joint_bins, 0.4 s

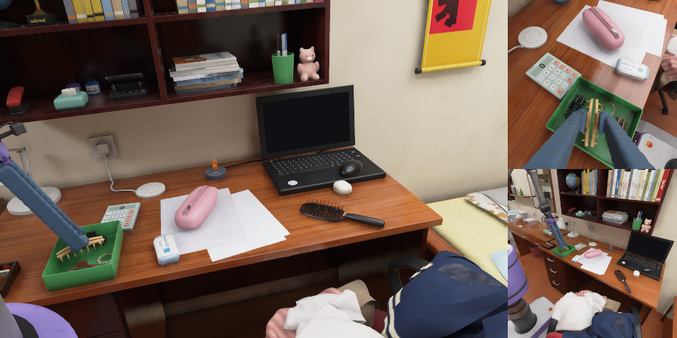R joints -19 42 124 -59 24 -37, 618 48 80, 13 -32 -94, -92 -38 1, 27. Torso joints 223. Camera -253 -280 621, 88 -16 -44, -21 -97 -7

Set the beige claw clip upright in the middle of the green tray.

128 135 128 114 125 143 35 128
